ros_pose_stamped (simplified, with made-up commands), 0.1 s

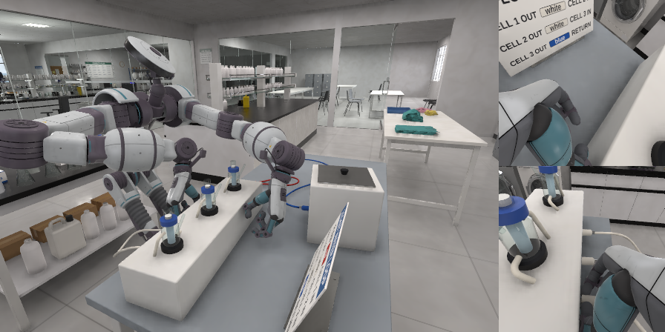R 617 -360 890, 45 13 -88, -15 -96 -22, 1, tips 19 44 132, 27 74 137, 9 56 79. L 816 -336 911, -69 -25 -68, -69 50 52, 20, tips 22 -30 134, 25 -87 135, 9 -54 93. Base. Camera 1147 -970 1360, -43 84 -33, 89 45 -2
right_pose: {position: {x: 0.6174, y: -0.3604, z: 0.8901}, orientation: {x: -0.965, y: 0.098, z: -0.225, w: 0.091}}
right_gripper: {position: 0.0010}
right_thumb: {thumb_x: 0.0193, thumb_y: 0.0435, thumb_z: 0.1316}
right_index: {index_x: 0.0266, index_y: 0.0738, index_z: 0.1366}
right_middle: {middle_x: 0.0086, middle_y: 0.0560, middle_z: 0.0785}
left_pose: {position: {x: 0.8156, y: -0.3364, z: 0.9106}, orientation: {x: 0.494, y: -0.772, z: -0.088, w: 0.389}}
left_gripper: {position: 0.0201}
left_thumb: {thumb_x: 0.0215, thumb_y: -0.0301, thumb_z: 0.1337}
left_index: {index_x: 0.0252, index_y: -0.0868, index_z: 0.1354}
left_middle: {middle_x: 0.0087, middle_y: -0.0545, middle_z: 0.0932}
base: {forward: 0.0000, left: 0.0000, turn_left: 0.000}

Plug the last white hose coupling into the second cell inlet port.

right_pose: {position: {x: 0.6240, y: -0.3599, z: 0.8916}, orientation: {x: -0.965, y: 0.097, z: -0.225, w: 0.092}}
right_gripper: {position: 0.0001}
right_thumb: {thumb_x: 0.0276, thumb_y: 0.0676, thumb_z: 0.1176}
right_index: {index_x: 0.0323, index_y: 0.0468, index_z: 0.1186}
right_middle: {middle_x: 0.0086, middle_y: 0.0560, middle_z: 0.0784}
left_pose: {position: {x: 0.8133, y: -0.3430, z: 0.9104}, orientation: {x: 0.509, y: -0.770, z: -0.078, w: 0.376}}
left_gripper: {position: 0.0336}
left_thumb: {thumb_x: 0.0318, thumb_y: -0.0168, thumb_z: 0.1327}
left_index: {index_x: 0.0252, index_y: -0.0869, index_z: 0.1354}
left_middle: {middle_x: 0.0087, middle_y: -0.0540, middle_z: 0.0928}
base: {forward: 0.0001, left: 0.0002, turn_left: 0.000}
